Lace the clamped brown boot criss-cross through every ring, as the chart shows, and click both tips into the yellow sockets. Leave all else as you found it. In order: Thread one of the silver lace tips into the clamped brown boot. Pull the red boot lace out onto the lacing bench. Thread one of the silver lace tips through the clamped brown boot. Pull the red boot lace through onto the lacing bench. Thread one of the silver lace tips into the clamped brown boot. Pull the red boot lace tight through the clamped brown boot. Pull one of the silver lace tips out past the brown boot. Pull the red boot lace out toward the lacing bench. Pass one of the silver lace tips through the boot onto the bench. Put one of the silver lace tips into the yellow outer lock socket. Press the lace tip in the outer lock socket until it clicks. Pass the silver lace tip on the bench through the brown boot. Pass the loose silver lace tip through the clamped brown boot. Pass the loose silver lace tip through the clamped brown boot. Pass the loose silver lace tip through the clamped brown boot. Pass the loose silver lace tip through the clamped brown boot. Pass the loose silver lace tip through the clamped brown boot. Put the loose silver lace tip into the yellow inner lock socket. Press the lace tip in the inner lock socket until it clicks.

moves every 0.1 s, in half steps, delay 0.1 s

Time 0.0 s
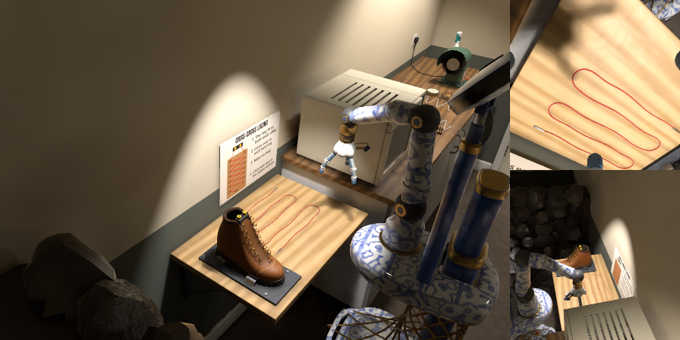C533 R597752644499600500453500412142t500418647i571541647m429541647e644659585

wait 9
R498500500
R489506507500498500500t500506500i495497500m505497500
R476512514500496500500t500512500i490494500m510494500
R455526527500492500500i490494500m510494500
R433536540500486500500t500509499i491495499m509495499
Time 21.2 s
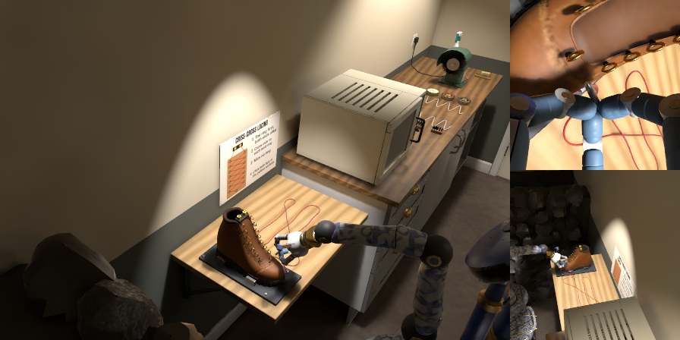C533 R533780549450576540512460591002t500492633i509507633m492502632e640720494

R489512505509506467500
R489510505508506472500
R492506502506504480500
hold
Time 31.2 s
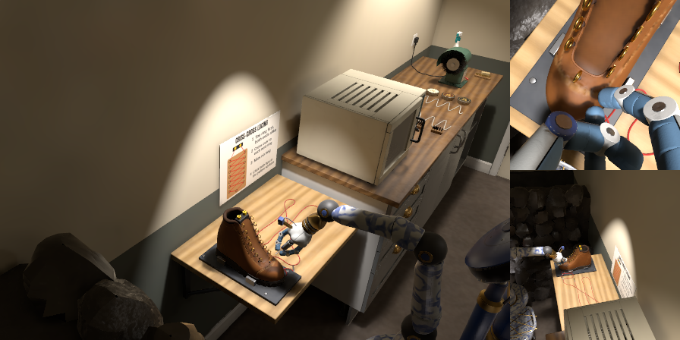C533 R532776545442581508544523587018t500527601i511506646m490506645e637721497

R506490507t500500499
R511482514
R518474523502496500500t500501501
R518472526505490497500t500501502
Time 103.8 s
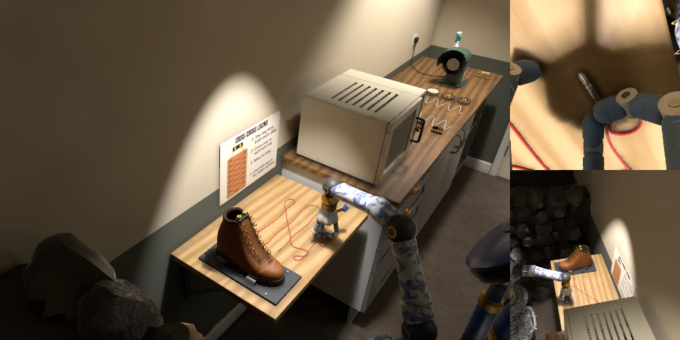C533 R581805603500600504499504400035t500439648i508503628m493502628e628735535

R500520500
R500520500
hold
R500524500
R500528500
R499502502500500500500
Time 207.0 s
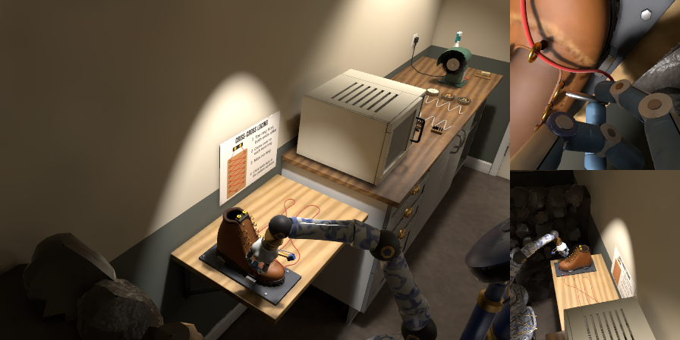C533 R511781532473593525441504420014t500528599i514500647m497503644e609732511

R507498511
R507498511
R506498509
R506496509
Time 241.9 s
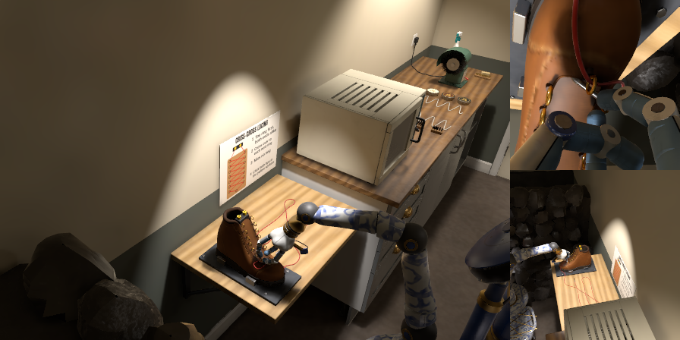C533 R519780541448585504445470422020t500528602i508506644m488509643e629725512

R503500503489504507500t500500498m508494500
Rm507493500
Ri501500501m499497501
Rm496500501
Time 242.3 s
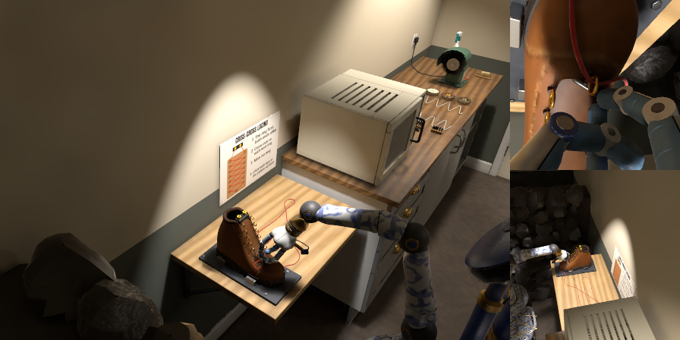C533 R519780542444583500445463426015t500528601i509506645m494505645e630725513

Rt500500501i500500501m496502501
hold
Rt500500502
R500500500498500500500m499500500
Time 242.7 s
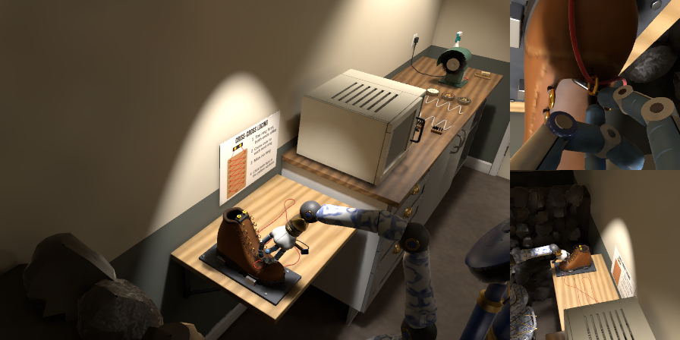C533 R519780542444583500445463426018t500529601i510506646m491506647e630725513

Rm499500500
hold
Rt500500499
Rt500499498
R502496500
R503488497501500498500t500500499
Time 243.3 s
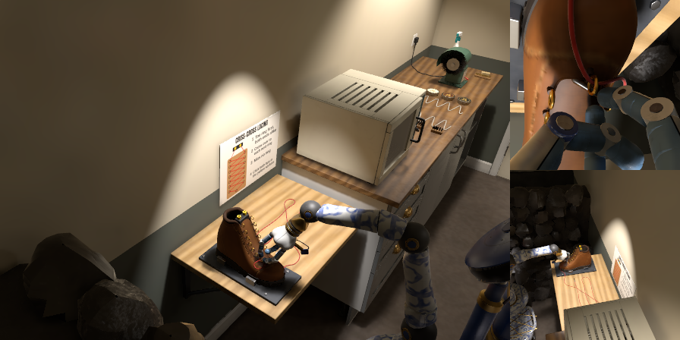C533 R519780542444583499445462426018t500528601i510506646m490506647e630725513

R503484493505500495500
R497486488513502487500t500500501
R492490483523504476500t500500501
R485490479535506463500t500500502
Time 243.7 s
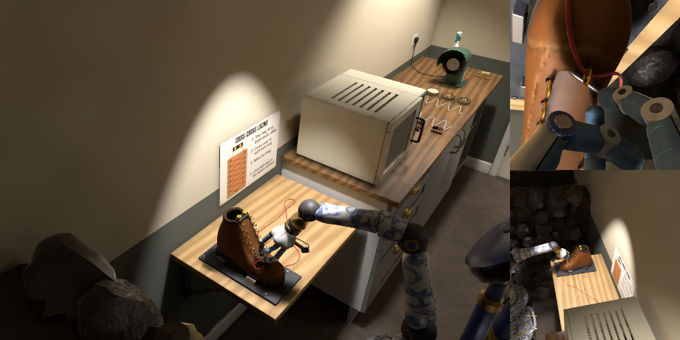C533 R520777540450586505442471424018t500528601i510506646m490506647e629725512

R482490475543508455500
R480490474545510455500
R482490475540508460500t500500498
R488494482528506471500
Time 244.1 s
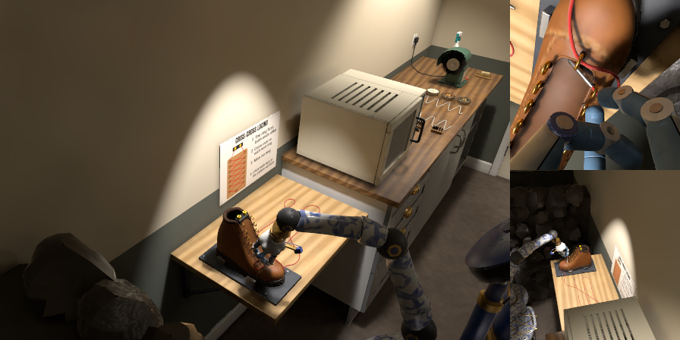C533 R517775536477592532435511424018t500528603i510506646m490506647e614730511

R493498489516504482500
R499498496508502492500
R500500498
Rt500500501
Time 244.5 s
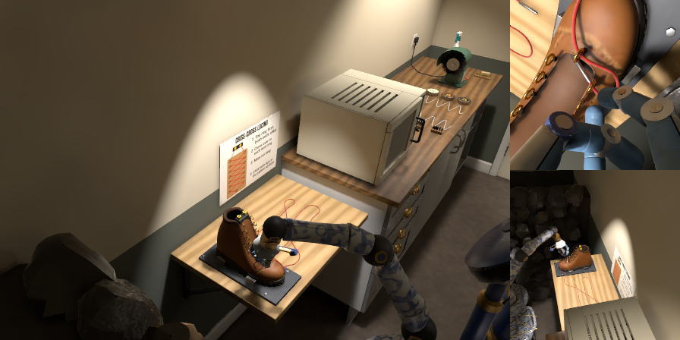C533 R516774535488590543436526428018t500528601i510506646m490506647e603735508

hold
R500500500499500502500t500500502
R503502503495500505500
R506502507489498513500
R511504512479498523500t500500498
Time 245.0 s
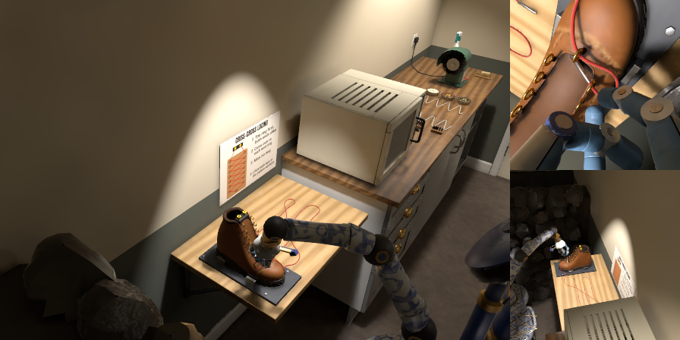C533 R516775535487590542435524428018t500528602i510506646m490506647e604734508

R516506515469498534500
R519510518461498542500
R519510520457496545500
R519510518459496543500
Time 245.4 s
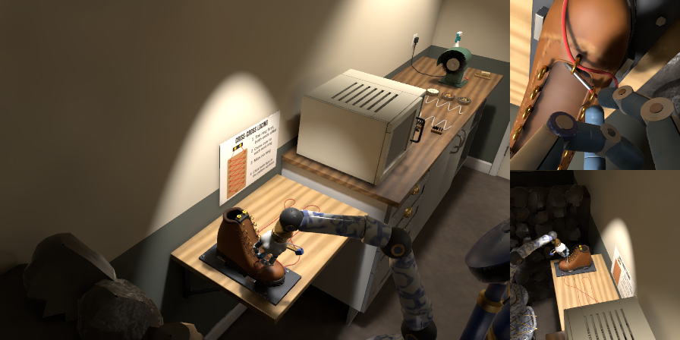C533 R518776537467591523434495425018t500528601i510506646m490506647e619727510

R514508515467498534500t500500501
R509504512476498522500t500500502
R506502507487498513500m501499499
R503502503493500506500
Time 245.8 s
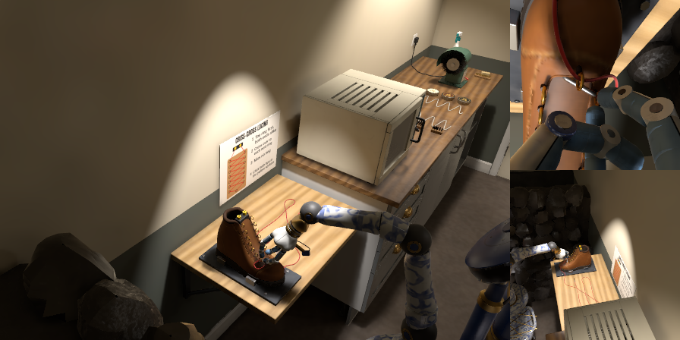C533 R520778540445584502440463429019t500528601i510506646m489506647e631724510

hold
Rt500500498
hold
Ri502501500m498501500
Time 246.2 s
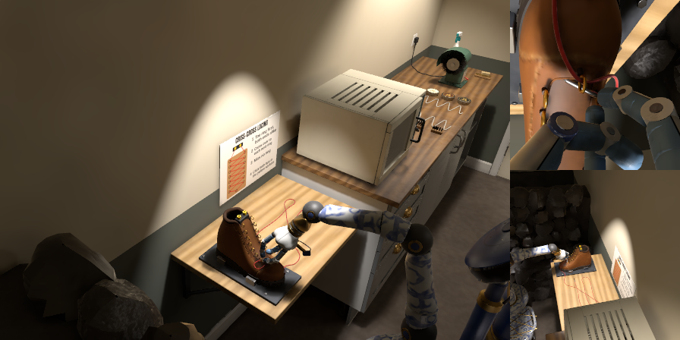C533 R521778540443582500441459430018t500528601i510506646m490506646e631724510

hold
hold
Rt500500501
hold
Rt500500502
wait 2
Rt500500498
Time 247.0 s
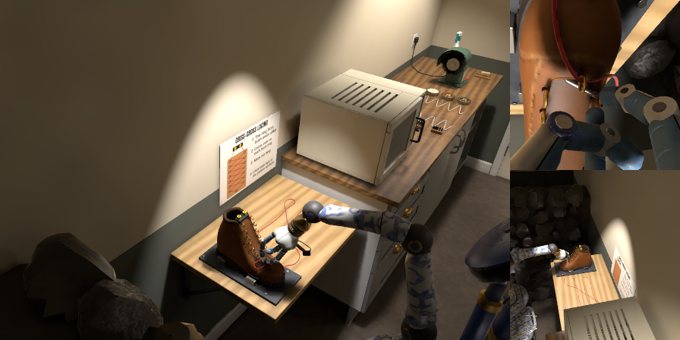C533 R521778540443582500441459430021t500528602i512507647m488507646e631724510

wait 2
R499506502498504500500
R497514505494510501500t500500501
R497518505494510501500
R497514505497508503500t500500502
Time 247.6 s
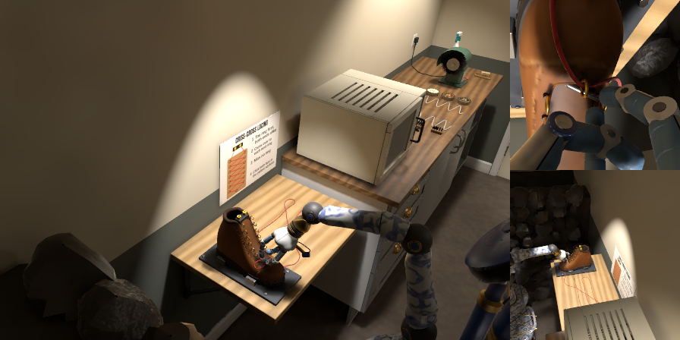C533 R520780541443582500439457434021t500528601i512507647m488507646e631724510

R497510503
R497506503498502500500
hold
Rt500500498
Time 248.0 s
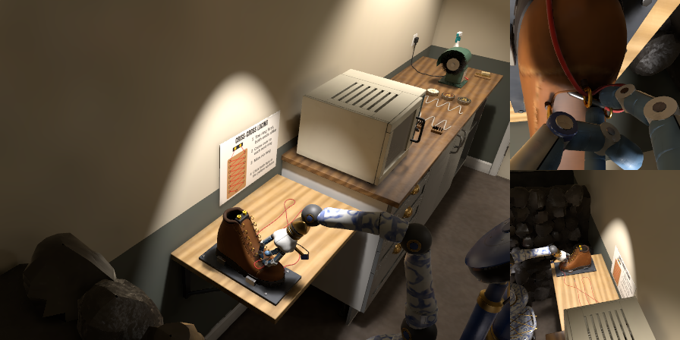C533 R520782541442582500437456436021t500528603i511507646m488507646e631724511

hold
Ri501500501
hold
R500502500500500498500
R498502500497500495500t500500501i502499501
R499502502496500493500t500500502
R499502502496500493500i503499501
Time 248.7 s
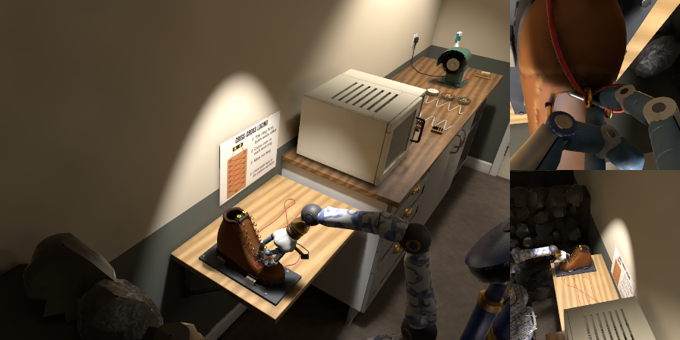C533 R520782541444583499437456436021t500528601i511507647m488507646e630724512

Rm499500501
Ri503499501
Rt500500499m498500502
Rt500500498m497500502
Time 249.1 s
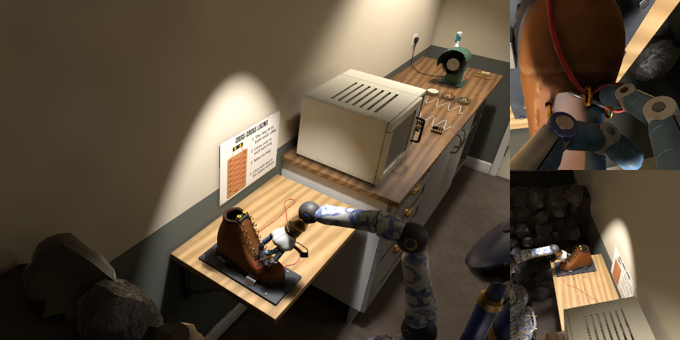C533 R520782541446584498435457437021t500528602i512506647m489507646e629725513

Ri496497500m504496501
Ri490495499m507493500
Ri490497500
Rt500500501i489498498m508492498
Rt500500502i488497496m507495497
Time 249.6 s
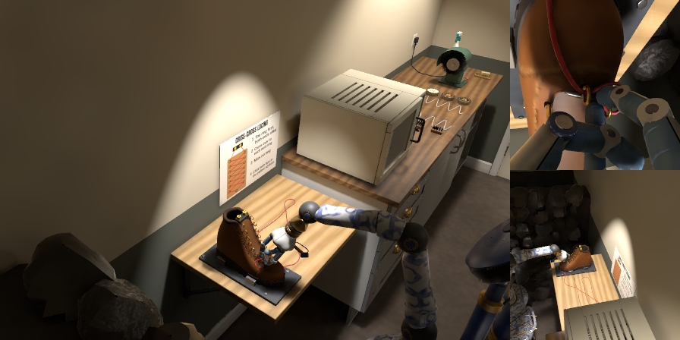C533 R520781541446584498435457437014t500528600i509504648m493503648e629725513

Ri489497494m506497496
Ri491498494m502501497
Ri495500495m497506499
Rt500500499i497501497m495509500
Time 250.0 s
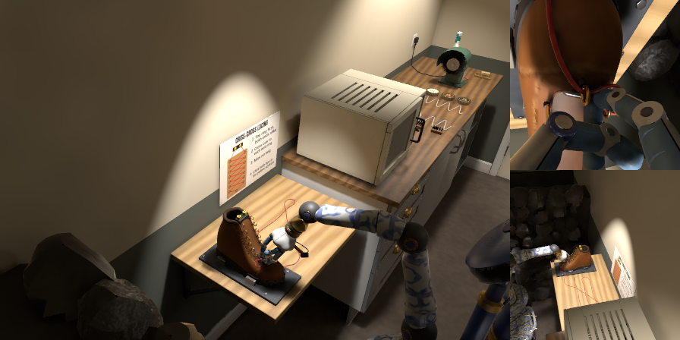C533 R520781541446584498435457437012t500528602i506504648m494501647e629725513

Rt500500498i499500497m496509499
Ri500498497m497508500
Ri502496498m500503500
Ri504495501m502496501
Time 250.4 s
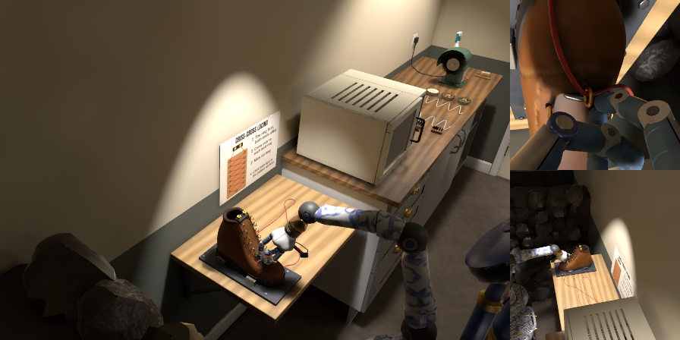C533 R520782541446584498435457437017t500528601i505505644m490510646e629725513

Rt500500501i503498503m505490500
Rt500500502i501501503m504487500
Ri500504503m502485499
Ri499506503m502484498
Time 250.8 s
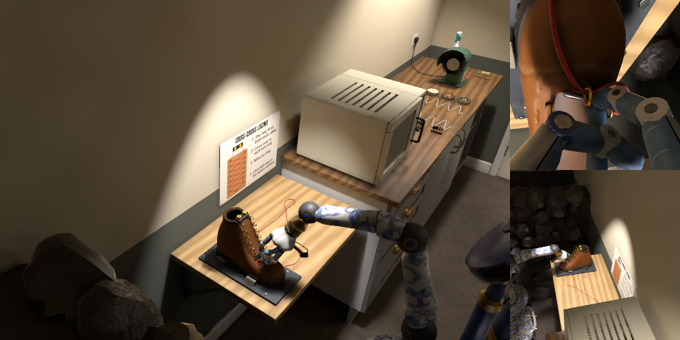C533 R519782541446584498435457437014t500528601i507501646m493506647e629725513

Ri499508503
Rt500500498i498507502m499492498
Ri498504500m498498498
Ri498502498m493505500
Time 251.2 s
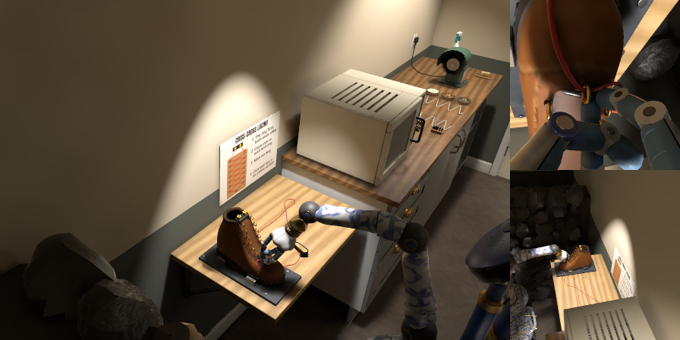C533 R520781541446584498435457437013t500528602i507506649m495498647e629725513

Ri499500497m495510500
R499502502t500500501i501497497m497514500
R500498500i501493496m498517501
R502492500t500500502i501491497m500511502
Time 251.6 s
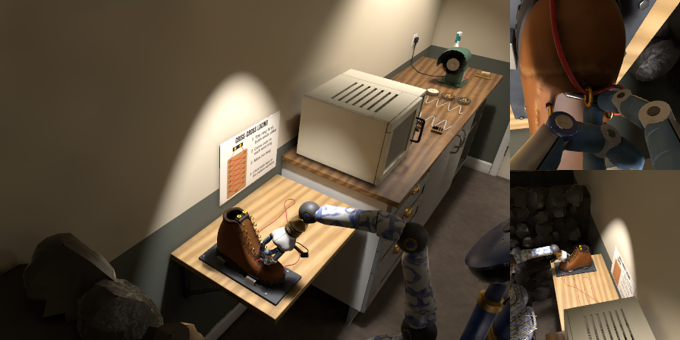C533 R520782541446584498435457437016t500528601i507507646m491505646e629725513

R505486497i500497500m502498501
R505484495i500502502m505489500
R504484493m503485500
R503488495t500500499i499503502m504489499
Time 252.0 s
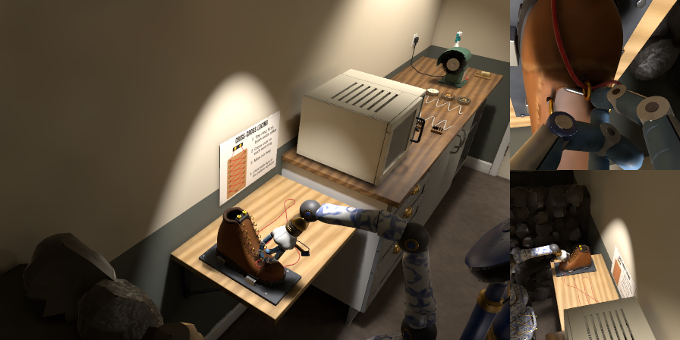C533 R520780541446584498435457437017t500528603i508501645m491509647e630725512

R501492498t500500498m501498500
Rm501504499
hold
hold
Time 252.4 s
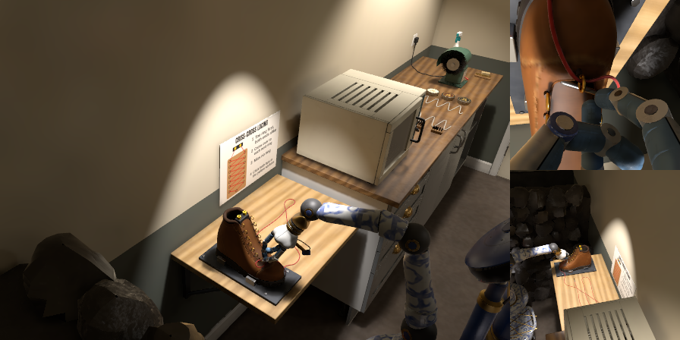C533 R521778540446584498435457437013t500528601i508505647m493501647e630724512

Rt500500501i506503499m493506500
hold
Rt500500502
Rt500500501
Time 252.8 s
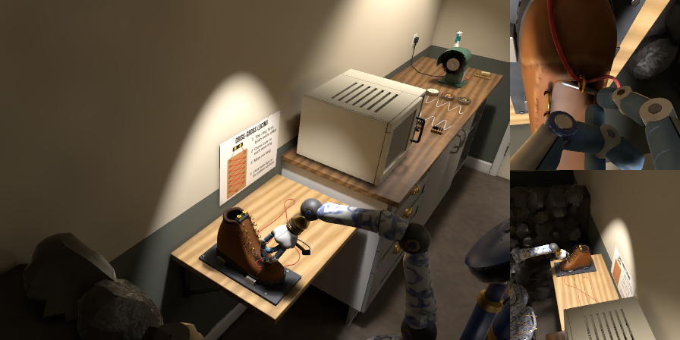C533 R521778540446584498435457437019t500528601i510506646m490506646e630724512

hold
Rt500500498
hold
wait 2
R497500495505500495500
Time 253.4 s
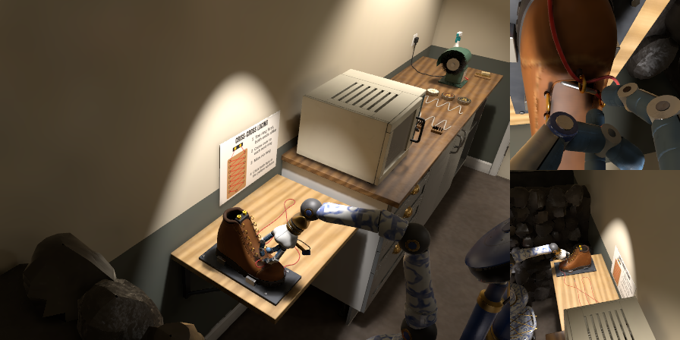C533 R521778540446584498435457437024t500528600i513508646m486508646e630724512

R491498490512496491500t500500501
R481494480526492482500t500500502
R473490471539490472500
R467490465544488467500
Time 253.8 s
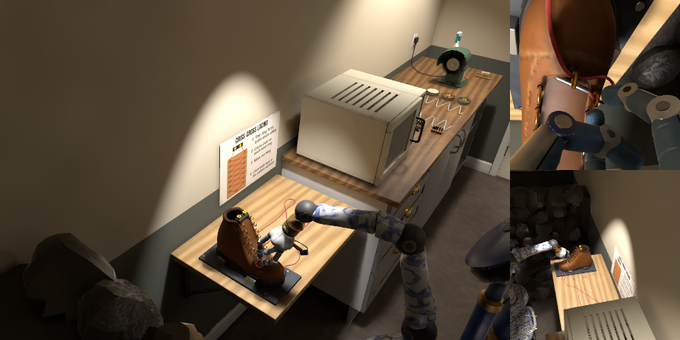C533 R519777538454589507434472430024t500528602i513508646m486508646e627725511

R468490468544488469500
R476492477533492476500
R484494483521496485500
R494498493510498491500
